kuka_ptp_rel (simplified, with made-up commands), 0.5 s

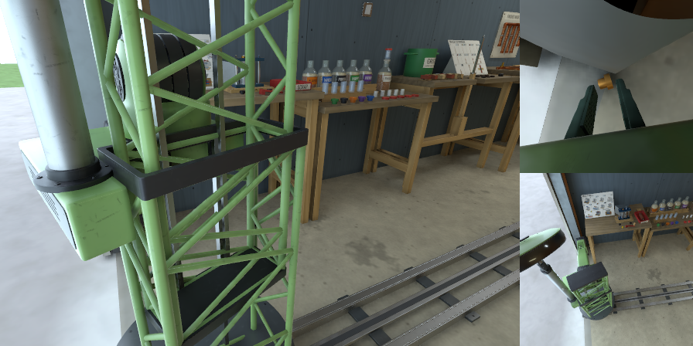R joints 12 109 63 -18 -17 -8, 891 -151 22, 41 1 -91, 23 -97 10, 32. Torso joints 583. Base. Camera -477 271 1018, 65 -65 -40, -70 -71 1

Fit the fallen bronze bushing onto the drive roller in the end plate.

PTP_REL {A1 0.09, A2 0.25, A3 -0.72, A4 -2.03, A5 0.66, A6 1.70}
